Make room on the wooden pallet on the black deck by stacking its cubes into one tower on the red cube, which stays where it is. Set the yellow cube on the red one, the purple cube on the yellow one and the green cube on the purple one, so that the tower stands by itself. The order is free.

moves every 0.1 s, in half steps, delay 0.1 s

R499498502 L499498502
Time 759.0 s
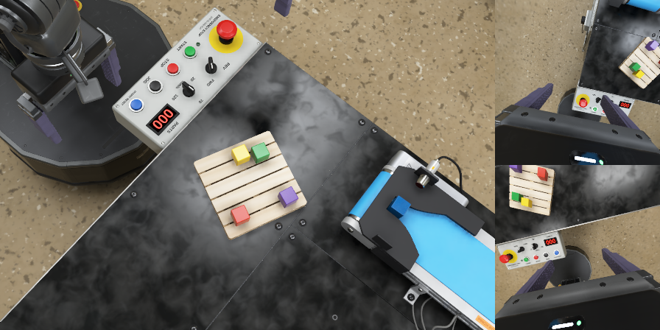C570 R456682334500600500437500423110e383591370 L539680390500600500437500423110e482598450

R507502504498502499500
R517506506498504496489
R541514510494508491500
R565522513489514488488
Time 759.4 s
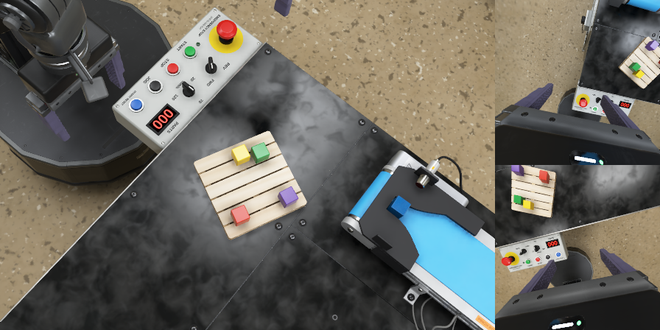C570 R462684335503600498434500425099e385591369 L539680390500600500437500423110e482598450

R582528517485518486500
R594530520483518482490
R596530521481520481500
R596532521480520483489
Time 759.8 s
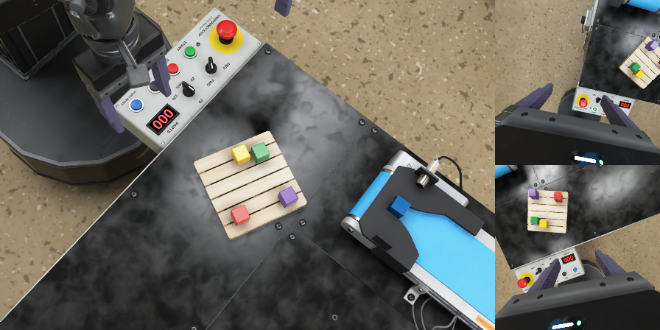C570 R481691338513598484424500435080e396593368 L539680390500600500437500423110e482598450

R597532519479520484500
R598530518479520484490
R593532514479520484500
R584538509479520484496
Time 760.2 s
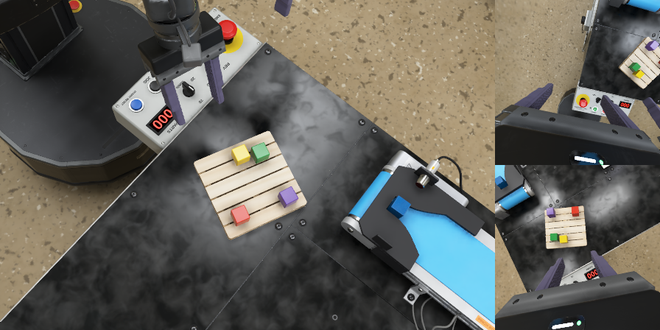C570 R503698342519593467414499448061e414597371 L539680390500600500437500423110e482598450

R564538500481516488500
R539534492487510491500
R519524489490506494500
R505512492493504496500
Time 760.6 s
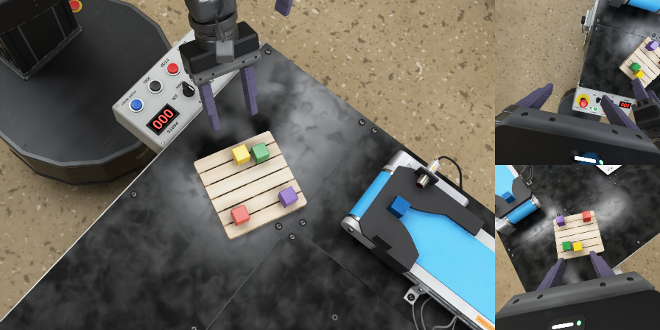C570 R513706341521587456410500456057e427602376 L539680390500600500437500423110e482598450

R500504496
hold
hold
hold
hold
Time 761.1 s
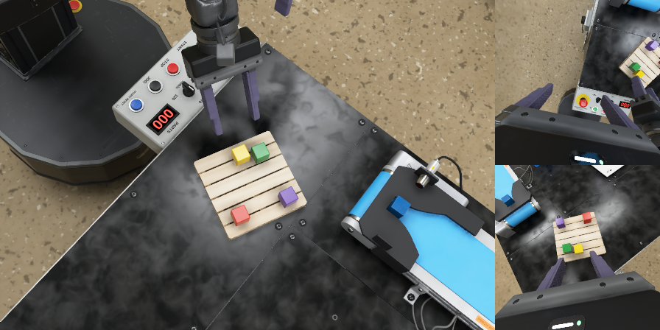C570 R513707340521587455410500457057e427602376 L539680390500600500437500423110e482598450

hold
R496498502
hold
R497498501
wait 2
R496508500
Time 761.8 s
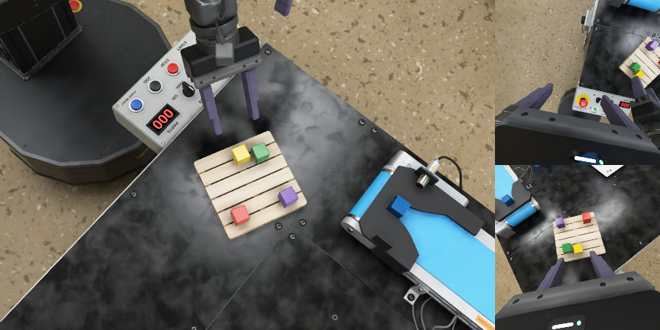C570 R513707340521587455410500457057e427602376 L539680390500600500437500423110e482598450

R495522497
R498536492
R500544486500500500495
R504542483
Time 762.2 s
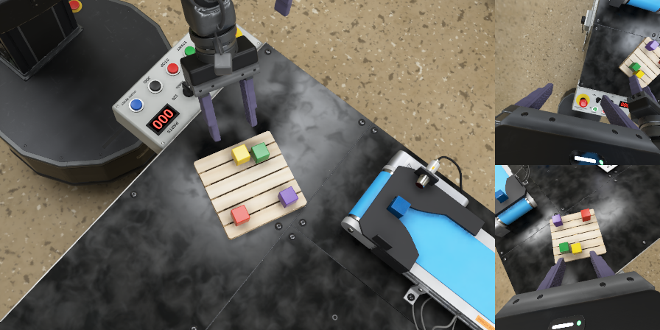C570 R513715338521587455410500457057e431605376 L539680390500600500437500423110e482598450

R506536483501500498490
R506526487
R505520489498500499493
R503512492
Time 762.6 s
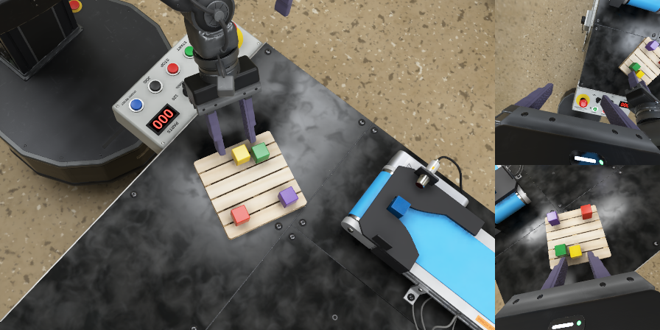C570 R515721335521587455410500457042e435609375 L539680390500600500437500423110e482598450

R499506497
R498502499
hold
hold
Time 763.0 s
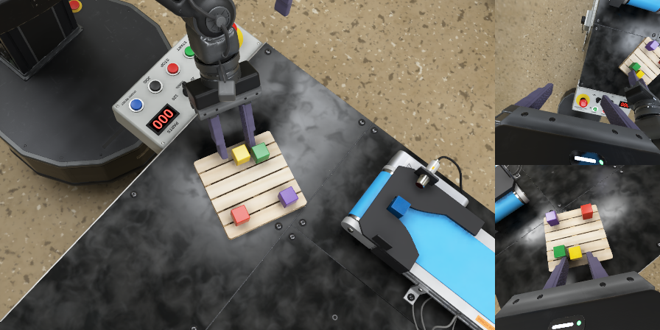C570 R515723334521586455410500457042e435610375 L539680390500600500437500423110e482598450

R497498501500498500460
R497498501500498500460
R499498502500500500460
R499498502500500500464
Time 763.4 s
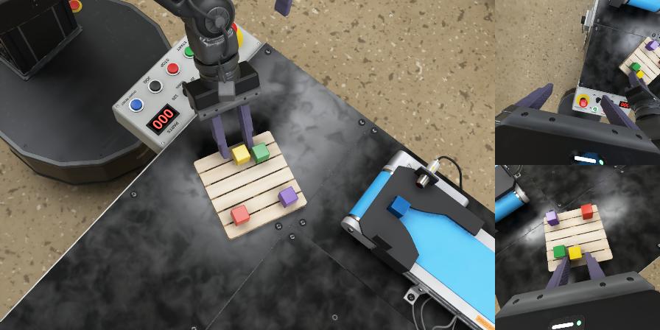C570 R515723334522587455410500457027e435610374 L539680390500600500437500423110e482598450

hold
hold
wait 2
R497490501
R496476502
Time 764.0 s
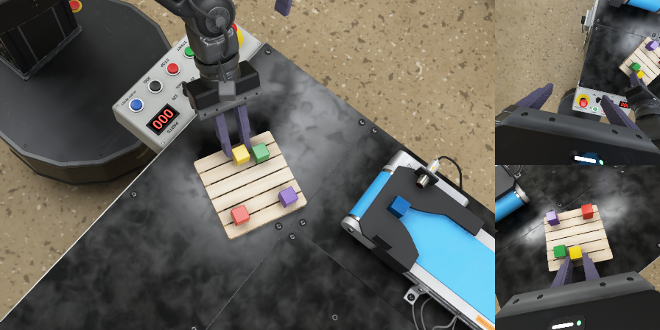C570 R515722334522587455410500456024e435609374 L539680390500600500437500423110e482598450

R495456504
R493442496500502500500
R497448460
R499464423500502500500
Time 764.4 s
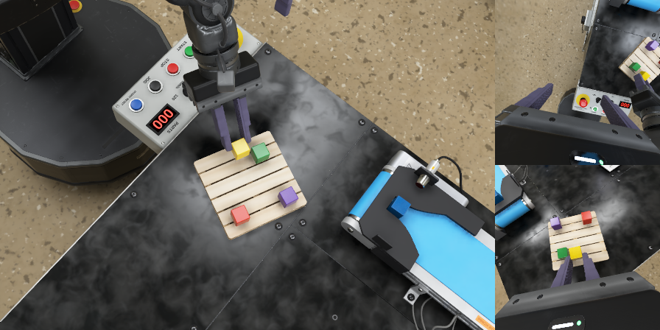C570 R514712333522586455410500457024e430605373 L539680390500600500437500423110e482598450

R499484405
R500496403500502500500
R501500425
R500500448
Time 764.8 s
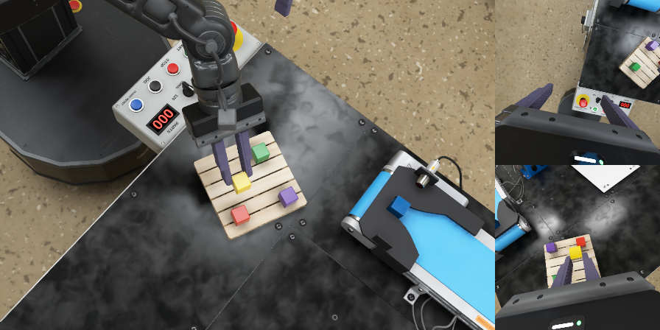C570 R514710312520587455409500458024e429610364 L539680390500600500437500423110e482598450

R499498471
R499498487
R498498496
hold
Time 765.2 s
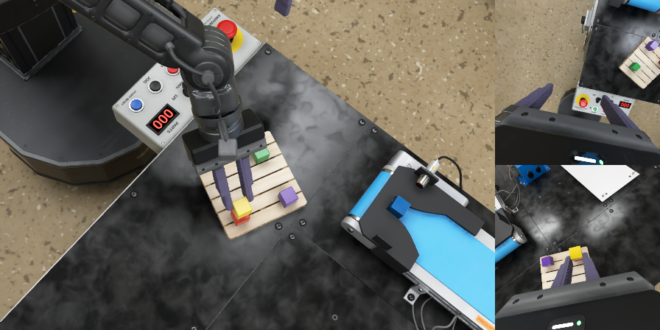C570 R515710307521587455409500458024e429611363 L539680390500600500437500423110e482598450

hold
R499506502
R501514503
R501518503499502497500
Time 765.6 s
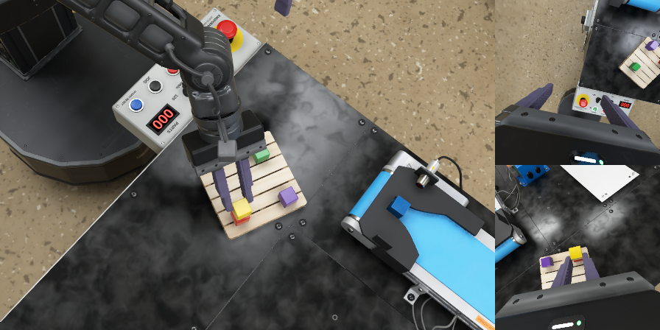C570 R515711307521587455409500458024e430612363 L539680390500600500437500423110e482598450

R499518502
R497516501500500500500
R499512502
R499508502
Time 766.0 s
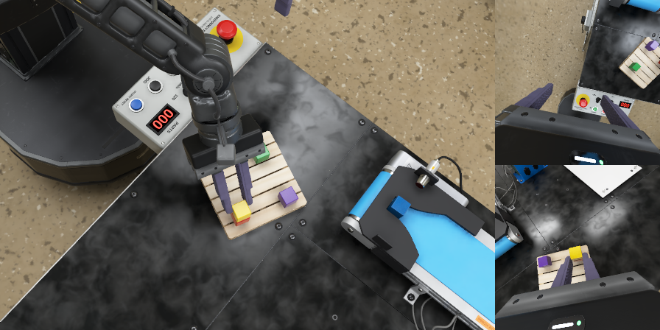C570 R515715307521587454409500459024e432613363 L539680390500600500437500423110e482598450

R497504501500500500526
hold
hold
hold
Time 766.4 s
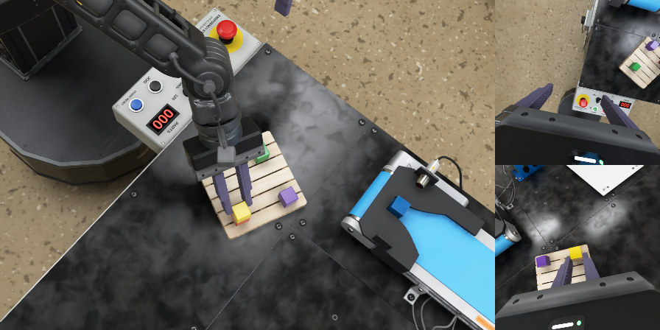C570 R515716307521587455409500459028e432613363 L539680390500600500437500423110e482598450

hold
hold
hold
hold
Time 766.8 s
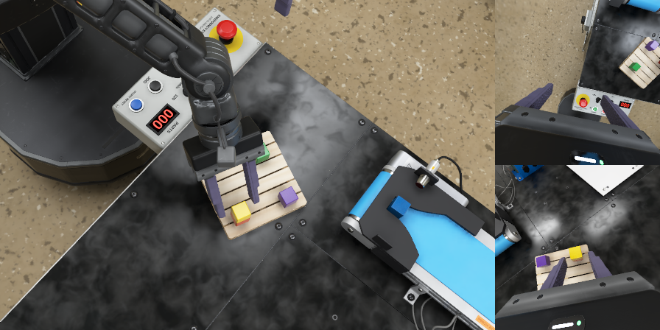C570 R515716307521587455409500459050e432613363 L539680390500600500437500423110e482598450

R497490505
R497480512
R499464523
R510456533500498500503
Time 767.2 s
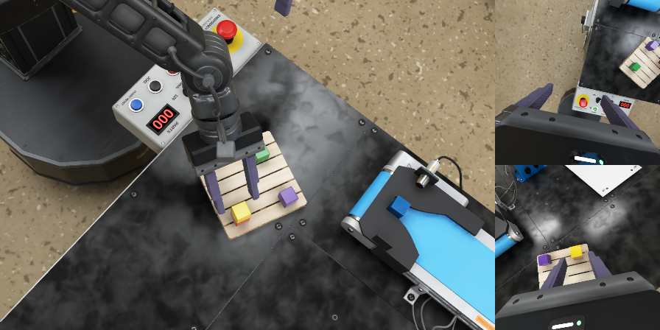C570 R515712309521586454409500459050e430611364 L539680390500600500437500423110e482598450

R541470533500494500500
R569494530500494500505e539536501
R575510524500494500500
R564514515498494499505
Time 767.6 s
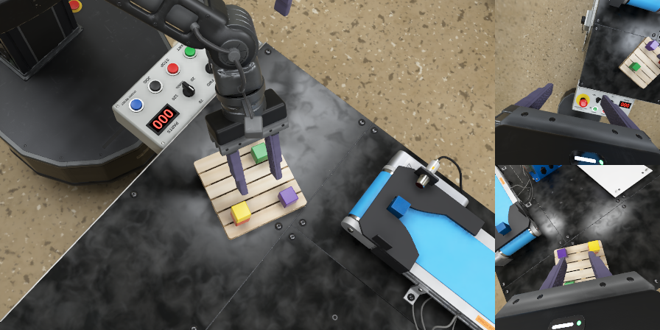C570 R528709316523587456411500455055e437616365 L539680390500600500437500423110e482598450

R545516507498496499500
R528514501
R511510498500498500500
R502506497
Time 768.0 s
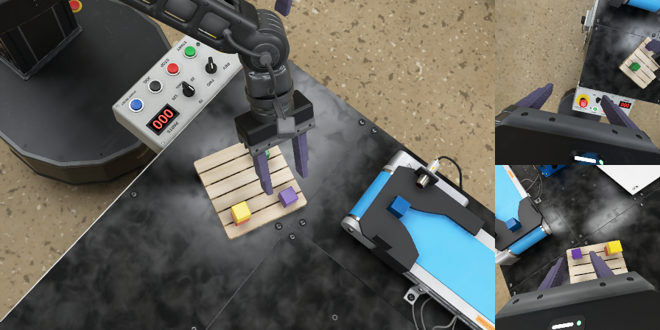C570 R535713316523587456412500453056e442622366 L539680390500600500437500423110e482598450

hold
hold
hold
R502506497
R504518491500498500496
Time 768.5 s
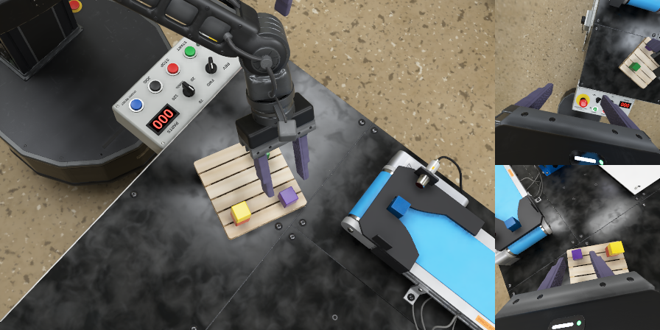C570 R535713316524587456412500453056e442623366 L539680390500600500437500423110e482598450

R506526487
R507528485499500497491
R506526487
R505520489500500500489
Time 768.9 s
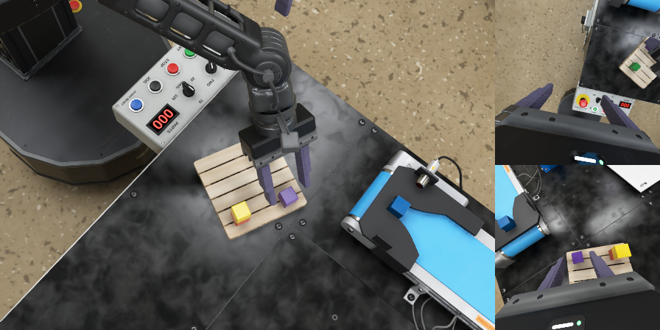C570 R537720313524586456412500452049e445629364 L539680390500600500437500423110e482598450

R502514494
R499506497
R498502499
hold
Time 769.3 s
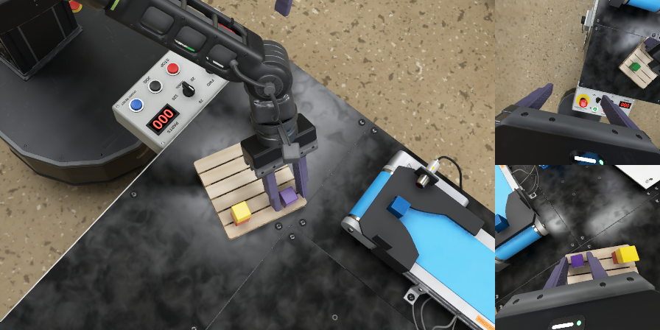C570 R538722311524587456412500452042e446631364 L539680390500600500437500423110e482598450

hold
R499498502500500500460
R499498502500500500460
R499498502500500500460
hold
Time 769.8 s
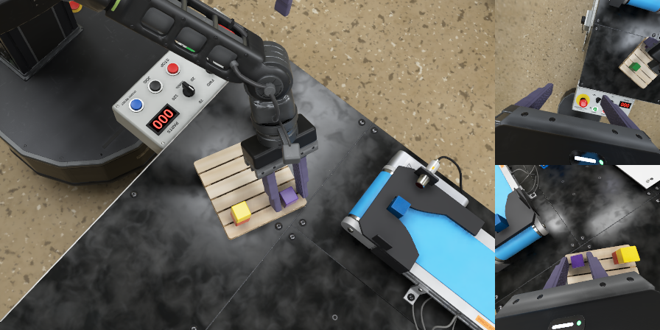C570 R538723311524587456412500452039e446631364 L539680390500600500437500423110e482598450

R497498501499500497466
hold
hold
hold
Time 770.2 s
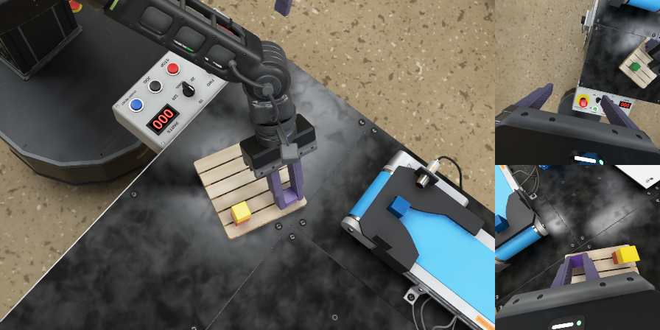C570 R538723311525586456412501452024e446631364 L539680390500600500437500423110e482598450

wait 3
R499490502
R497478501
R496460500
R488448497
R465444487501502503500
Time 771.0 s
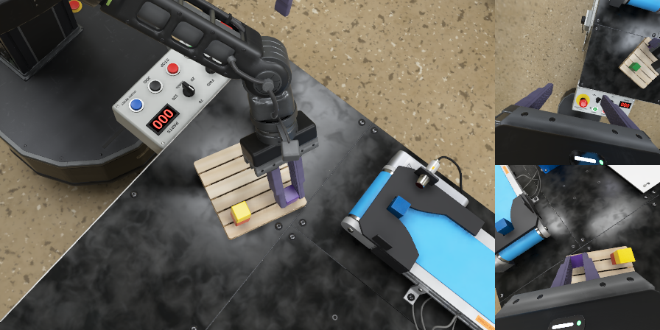C570 R538718311525586456412501452024e444628364 L539680390500600500437500423110e482598450

R443446478501506503500
R428456471500506500500
R426468471500506500500
R441478477
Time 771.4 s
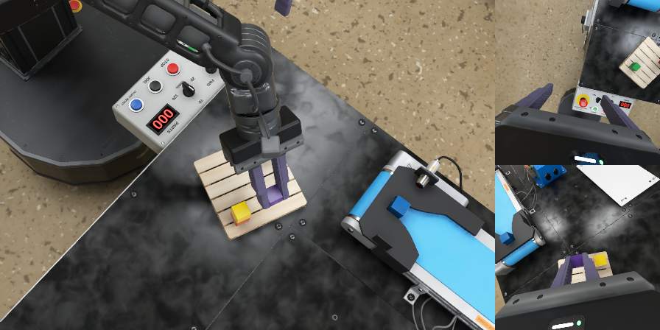C570 R527707307523586455411500454024e435617362 L539680390499600500437500423110e482598450

R460484484502504501500
R477490492
R489494498
R496498500
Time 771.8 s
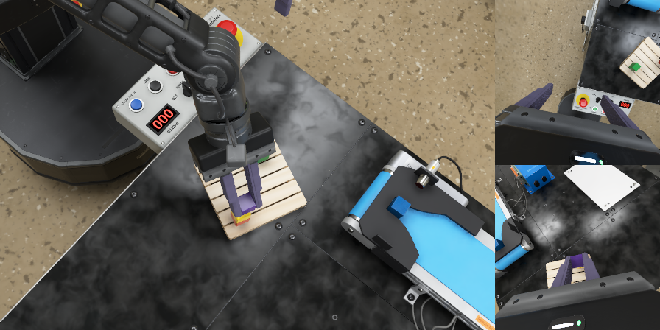C570 R517703303522587455410501457024e428612361 L539680390499600500437500423110e482598450

hold
hold
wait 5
R498506503
R498514503498500499500
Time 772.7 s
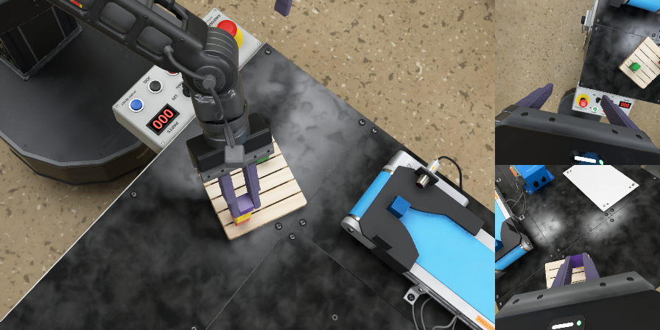C570 R517703303522587455410501457024e429612361 L539680390500600500437500423110e482598450

R498520503497500501500
R498520503
R499516502
R498512499
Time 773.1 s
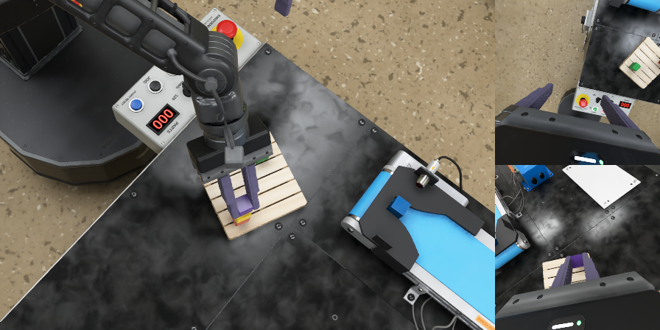C570 R517708303522586454410500457024e430613361 L539680390500600500437500423110e482598450

R497508501
R497504501500502500526
hold
hold
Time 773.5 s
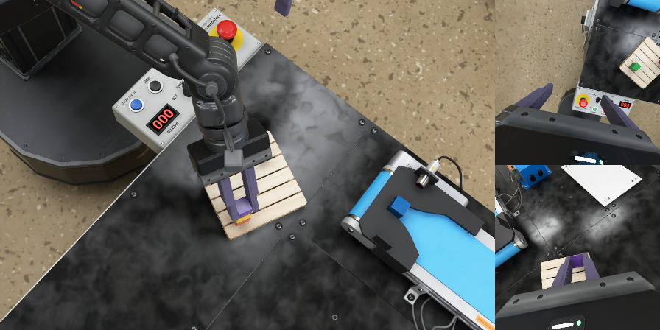C570 R517710303521586454410500457024e431614361 L539680390500600500437500423110e482598450

hold
hold
hold
hold
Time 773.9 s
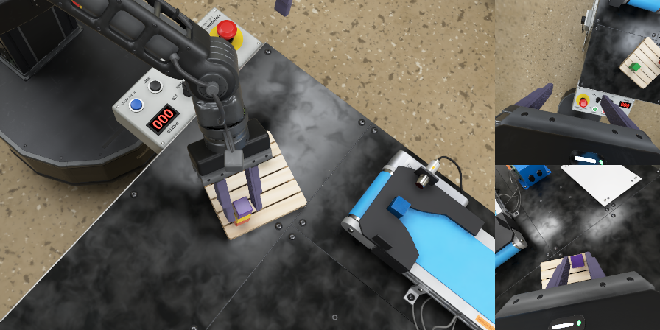C570 R517710303521586454409500458046e431614361 L539680390500600500437500423110e482598450

hold
hold
hold
R496490507e493496496
R494478513e487490499
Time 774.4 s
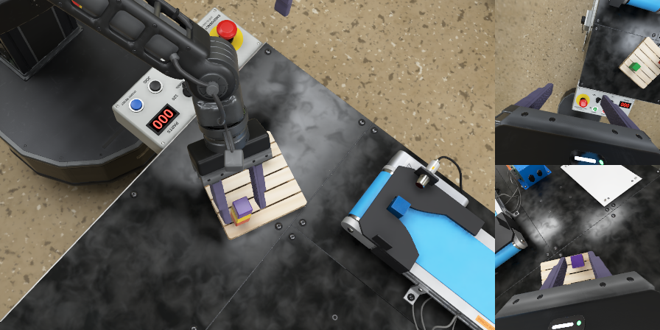C570 R517710303521586454409500458050e431614361 L539680390500600500437500423110e482598450

R489460524
R489450540500498500503
R496466562
R508492581500500500504
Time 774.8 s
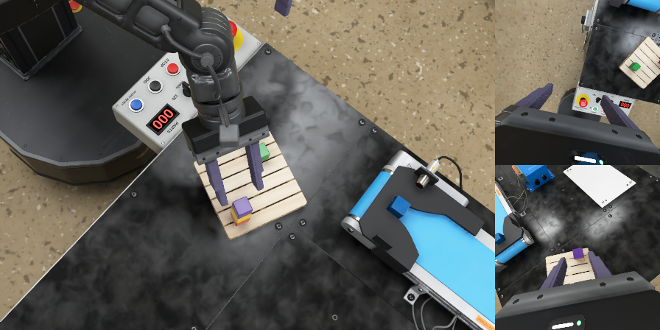C570 R515701310522586454410500457050e426608363 L539680390500600500437500423110e482598450

R518516587
R523530583
R524536574
R520536565503500499500
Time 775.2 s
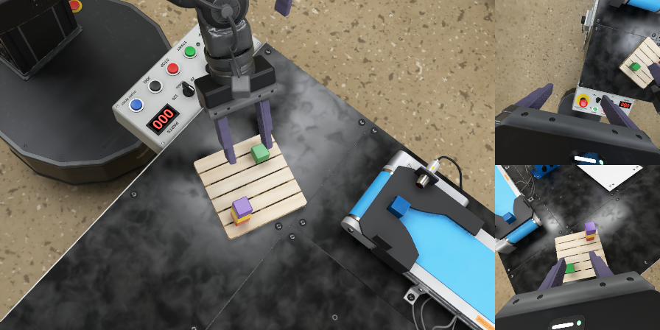C570 R520707330522586454410500457054e432607372 L539680390500600500437500423110e482598450

R515530543
R510524521
R505516508
R502508501
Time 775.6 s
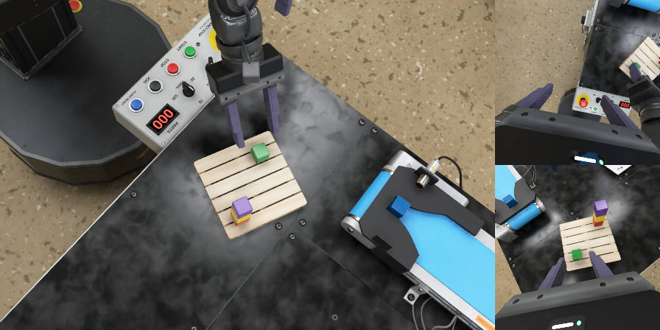C570 R523713336522587455410500457054e436610375 L539680390500600500437500423110e482598450

hold
hold
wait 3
R496498500
hold
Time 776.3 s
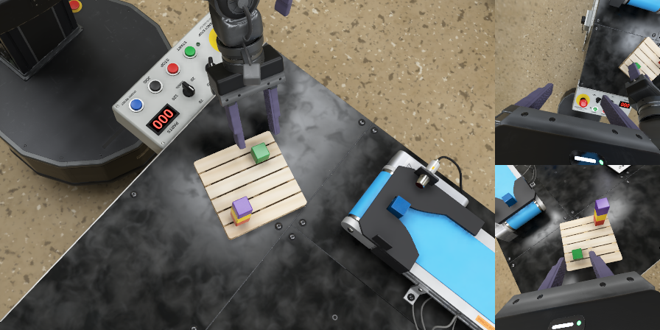C570 R523713336522587455410500457054e436610375 L539680390500600500437500423110e482598450

R498498499
hold
hold
R502508497
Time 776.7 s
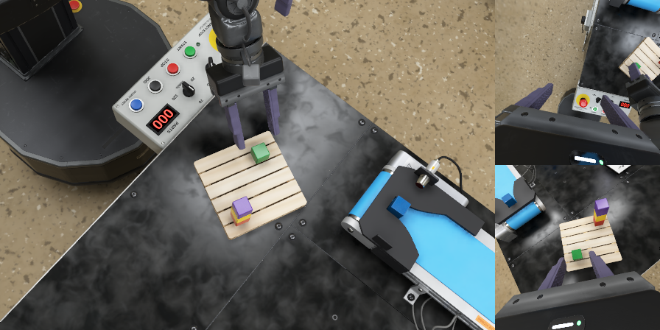C570 R523713336522587455410500457054e436610375 L539680390500600500437500423110e482598450

R505518492500500500497
R506526487
R505530484
R505526484500500500495
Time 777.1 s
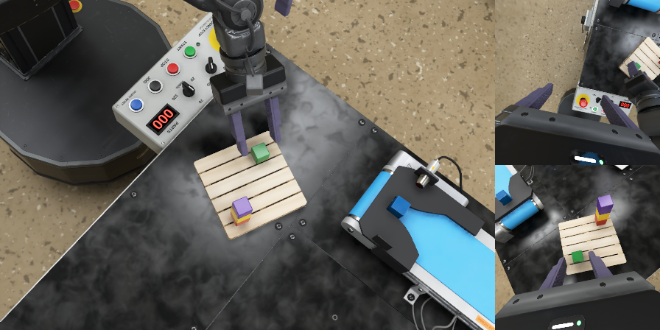C570 R525719333521587455410500457051e439614373 L539680390500600500437500423110e482598450

R505520489500500500491
R502512494
R499508497
hold
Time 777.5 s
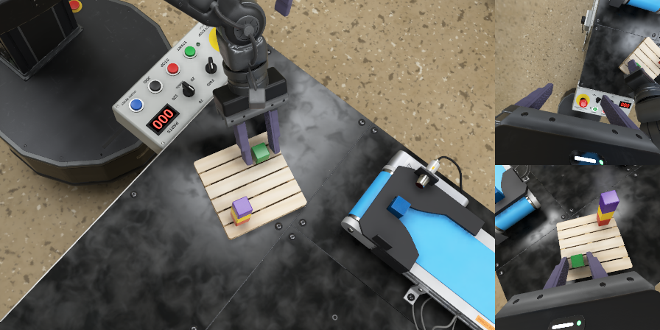C570 R526722331521587455410500457042e441616373 L539680390500600500437500423110e482598450

hold
R498498499498500499460
R497498501500500500460
R497498501500500500467
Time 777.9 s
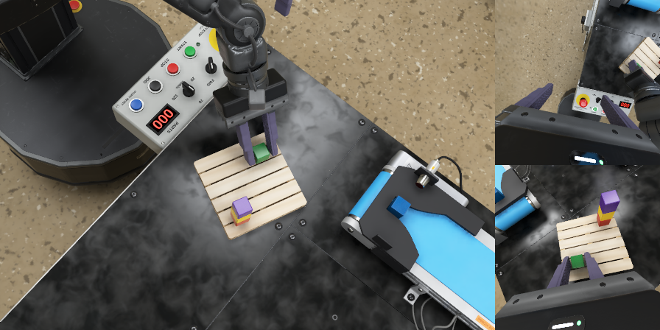C570 R526723331521587455410500457025e441617373 L539680390500600500437500423110e482598450

hold
hold
hold
R499490502
R499480502
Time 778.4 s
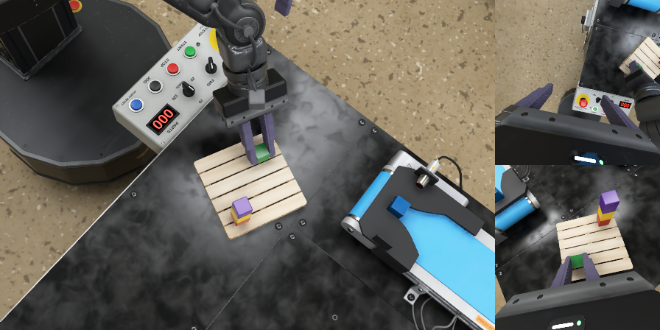C570 R526723331521586455410500457024e441617373 L539680390500600500437500423110e482598450

R497462501
R497446498
R491434480
R484430459
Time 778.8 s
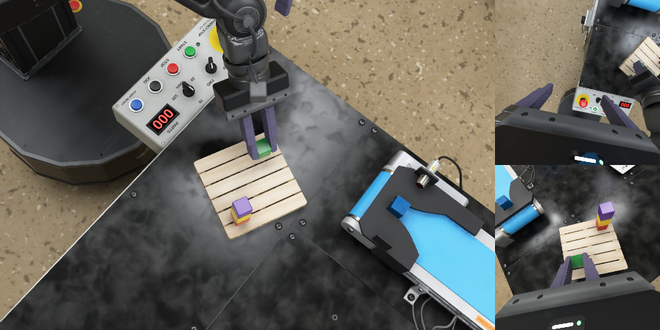C570 R525713331522586455410500457024e436612372 L539680390499600500437500423110e482598450

R477442436
R475458420
R473468416
R475470424e478504464
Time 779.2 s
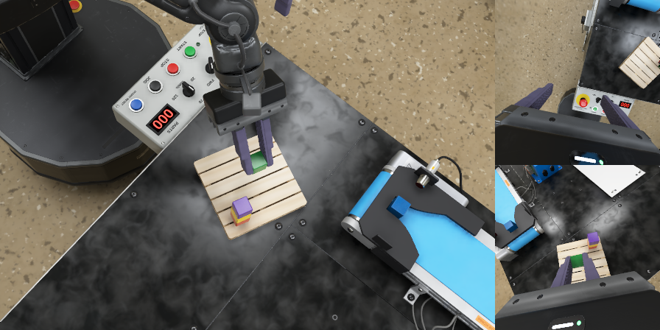C570 R521702315521587455410500457024e430610365 L539680390500600500437500423110e482598450

R479478444
R486484463
R492490479
R496494491
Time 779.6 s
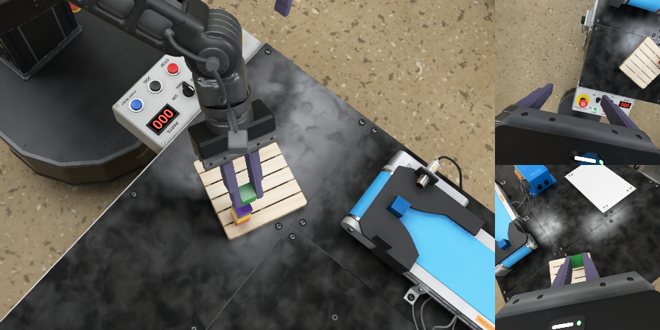C570 R517697304521587455410500457024e427610361 L539680390500600500437500423110e482598450

hold
hold
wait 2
R497506501
R497514501
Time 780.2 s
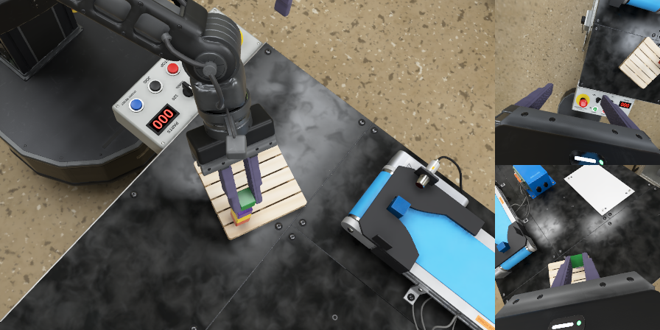C570 R517697303521586455410500457024e427610361 L539680390500600500437500423110e482598450

R497520501
R497520501
R497516501
R499512502
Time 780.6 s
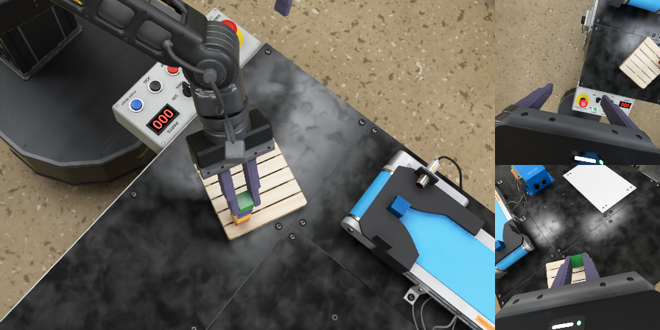C570 R517702303521586455410500457024e428611361 L539680390500600500437500423110e482598450

R499508502
R499504502500502500526
hold
hold
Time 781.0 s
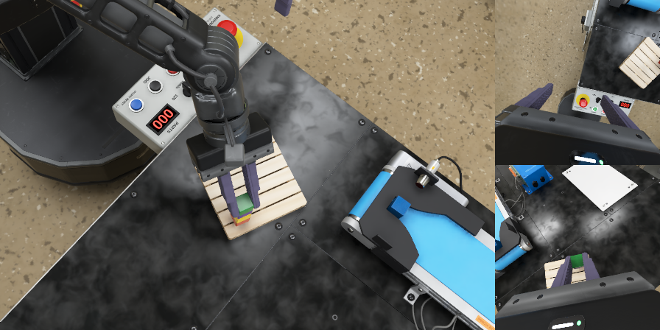C570 R517704303521586454409500458024e429612361 L539680390500600500437500423110e482598450

hold
hold
hold
hold
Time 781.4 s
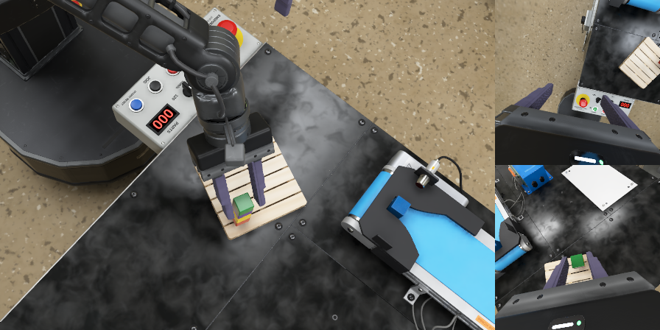C570 R517704303521587454409500458050e429612361 L539680390500600500437500423110e482598450

hold
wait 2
R495488508500500500515
R490472515500500500530
R486448526
